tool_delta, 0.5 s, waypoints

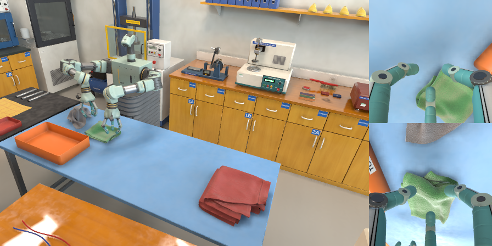R -585 825 1507, 14 97 -20, 83 0 56, 53, tips 0 -34 147, 30 17 147, -30 17 147. L -393 824 1312, -5 99 -10, -74 -11 -66, 44, tips 0 30 147, 26 -15 146, -26 -15 147. Base. Camera 940, 3 50 87, 100 -5 0

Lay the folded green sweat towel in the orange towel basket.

R500500500500500500501t500500500i500500500m500500500 L493529505504498496501t500500500i500500500m500500500 B500500500
